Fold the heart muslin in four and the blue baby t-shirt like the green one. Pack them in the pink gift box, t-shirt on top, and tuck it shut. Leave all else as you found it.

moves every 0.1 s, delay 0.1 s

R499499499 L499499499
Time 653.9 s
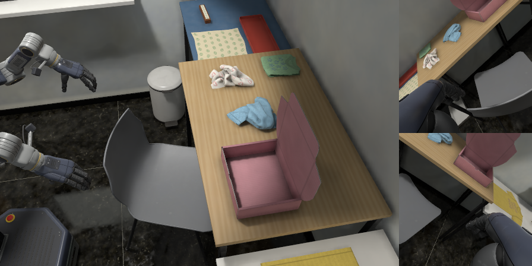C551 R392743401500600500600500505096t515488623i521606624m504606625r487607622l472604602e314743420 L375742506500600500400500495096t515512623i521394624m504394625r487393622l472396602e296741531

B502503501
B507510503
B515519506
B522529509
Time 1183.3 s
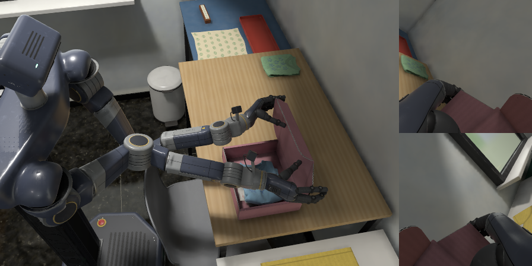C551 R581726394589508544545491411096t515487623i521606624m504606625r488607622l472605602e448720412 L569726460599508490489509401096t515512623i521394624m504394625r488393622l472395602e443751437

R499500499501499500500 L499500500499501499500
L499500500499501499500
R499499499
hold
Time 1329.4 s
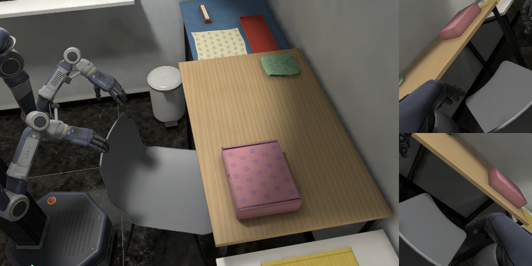C551 R391773456512599501599488510096t515488623i521604625m504606625r487607622l472604602e335768391 L399770517511599495408512537096t515512623i521394624m504394625r487394622l473399604e326768492

hold
hold
hold
hold
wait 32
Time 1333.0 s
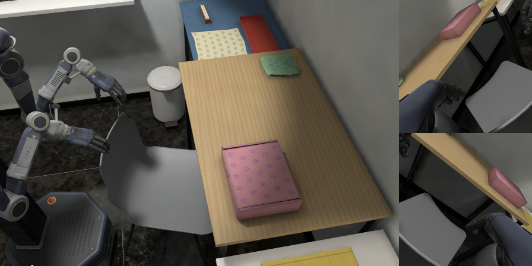C551 R391773456512599501599488510096t515488623i521604625m504606625r487607622l472604602e334768391 L399770517511599495408512537096t515512623i521394624m504394625r487394622l472397603e326768492

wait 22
B494500500
B482500500
B466500500
B454500500
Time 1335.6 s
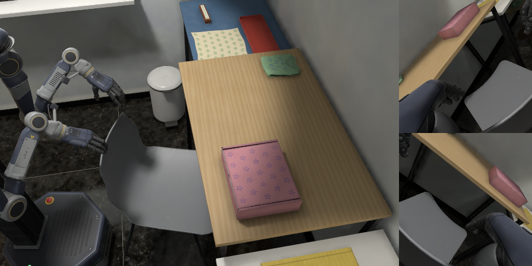C551 R388774456512599501599488510096t515488623i521604625m504606625r487607622l472604602e331768391 L395770517510599495408512537096t515512623i521394624m504394625r487394622l472397603e323768492

B445500500
B442500500
B443500500
B449500500
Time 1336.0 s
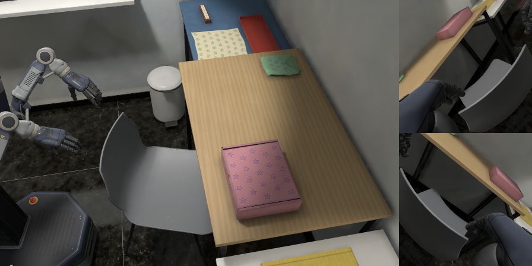C551 R361773456512599501599488510096t515488623i521604625m504606625r487607622l472604602e308768391 L369769517511599495408513537096t515512623i521394624m504394625r487394622l472397603e300768491

B458500499
B471500499
B486500500
hold
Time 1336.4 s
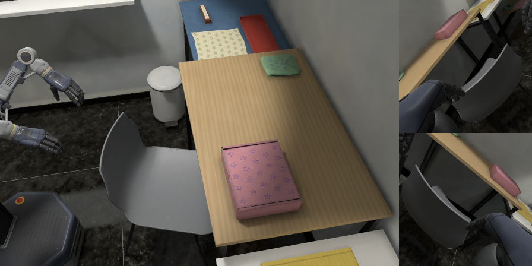C551 R345773456513599501599487509096t515488623i521604625m504606625r487607622l472604602e290768391 L353769517512599495408513537096t515512623i521394624m504394625r487394622l472397603e282768492

hold
hold
hold
hold
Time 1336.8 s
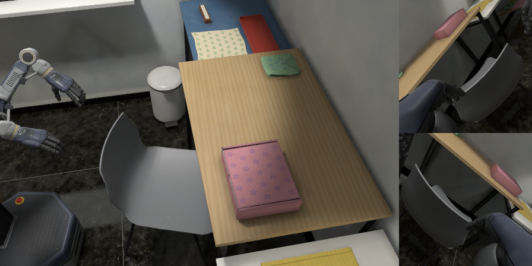C551 R347773456512599501599488510096t515488623i521604625m504606625r487607622l472604602e289768391 L355770517511599495408512537096t515512623i521394624m504394625r487394622l472397603e281768492

hold
hold
hold
hold
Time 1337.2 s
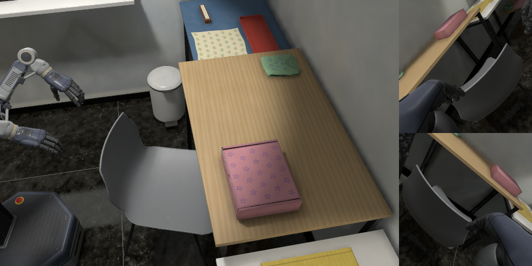C551 R346773456512599501599488510096t515488623i521604625m504606625r487607622l472604602e289768391 L354770517511599495408512537096t515512623i521394624m504394625r487394622l472397603e281768491

hold
hold
hold
hold
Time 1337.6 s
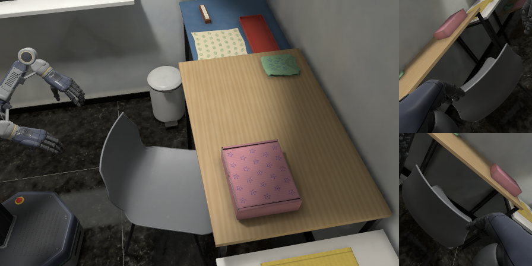C551 R346773456512599501599488510096t515488623i521604625m504606625r487607622l472604602e289768391 L354770517511599495408512537096t515512623i521394624m504394625r487394622l472397603e281768492

hold
hold
hold
hold
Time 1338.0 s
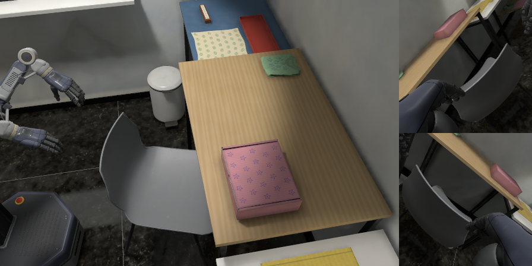C551 R346773456512599501599488510096t515488623i521604625m504606625r487607622l472604602e289768391 L354770517511599495408512537096t515512623i521394624m504394625r487394622l472397603e281768492

hold
hold
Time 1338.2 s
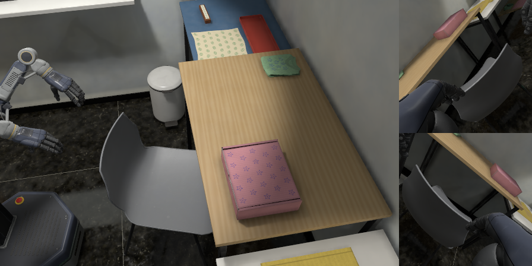C551 R346773456512599501599488510096t515488623i521604625m504606625r487607622l472604602e289768391 L354770517511599495408512537096t515512623i521394624m504394625r487394622l472397603e281768492

hold
hold
hold
hold
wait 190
done
